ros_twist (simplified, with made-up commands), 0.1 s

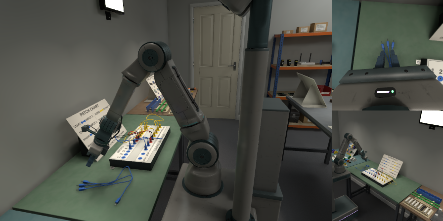R 567 27 134, 52 13 -85, 24 -97 0, 16. Base. Camera -12 678 639, 28 -90 -32, -96 -28 -5

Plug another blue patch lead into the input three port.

twist: {linear: {x: 0.085, y: 0.019, z: -0.025}, angular: {x: 0.06, y: 0.00, z: 0.04}}
gripper: {position: 0.016}
cmd_vel: {linear: {x: 0.000, y: 0.000}, angular: {z: 0.00}}
